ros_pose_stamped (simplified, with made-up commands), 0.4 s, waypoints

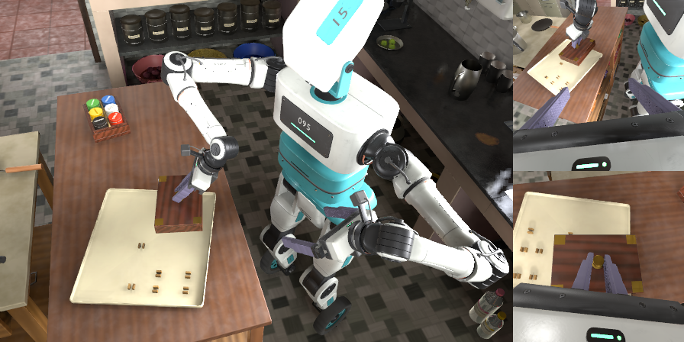R 470 -177 149, 42 -38 -82, -68 -74 0, 23. L 340 235 337, 2 -76 -65, -100 -3 0, 128. Base. Camera 819 601 1164, -44 -52 -74, -79 62 3
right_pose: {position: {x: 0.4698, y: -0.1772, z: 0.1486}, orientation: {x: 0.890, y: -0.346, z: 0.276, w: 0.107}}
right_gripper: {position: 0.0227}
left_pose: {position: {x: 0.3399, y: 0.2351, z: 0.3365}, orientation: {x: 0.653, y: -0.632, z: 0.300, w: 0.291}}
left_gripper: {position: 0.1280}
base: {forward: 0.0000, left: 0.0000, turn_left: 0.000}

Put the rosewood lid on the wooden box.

right_pose: {position: {x: 0.4662, y: -0.3231, z: 0.1628}, orientation: {x: 0.904, y: -0.307, z: 0.281, w: 0.096}}
right_gripper: {position: 0.0000}
left_pose: {position: {x: 0.3399, y: 0.2344, z: 0.3368}, orientation: {x: 0.653, y: -0.632, z: 0.300, w: 0.290}}
